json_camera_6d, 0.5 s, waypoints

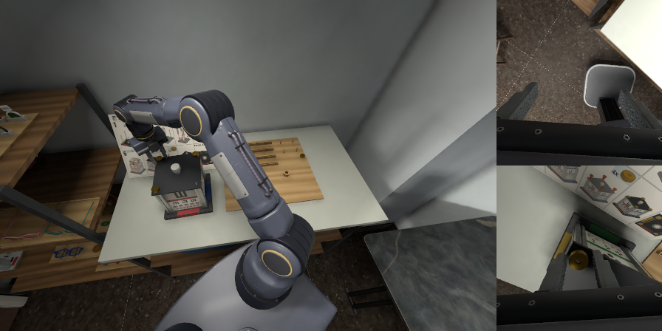R -348 -29 732, 0 61 79, 73 -53 42, 35. L -548 234 358, 0 62 79, 74 -53 41, 110. Base. Head -42 52. Camera 1601, 0 -62 -79
{"right": {"position": [-0.348, -0.029, 0.732], "rotation": [-0.679, -0.582, 0.448, 0.734, -0.535, 0.419], "gripper": 0.035}, "left": {"position": [-0.548, 0.234, 0.358], "rotation": [-0.672, -0.584, 0.456, 0.741, -0.530, 0.413], "gripper": 0.110}, "base": [0.000, 0.000, 0.000], "head": [-0.737, 0.907]}

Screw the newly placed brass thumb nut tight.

{"right": {"position": [-0.348, -0.029, 0.732], "rotation": [-0.998, 0.048, -0.041, -0.063, -0.786, 0.614], "gripper": 0.014}, "left": {"position": [-0.548, 0.234, 0.358], "rotation": [-0.672, -0.584, 0.455, 0.741, -0.529, 0.414], "gripper": 0.110}, "base": [0.000, 0.000, 0.000], "head": [-0.736, 0.907]}
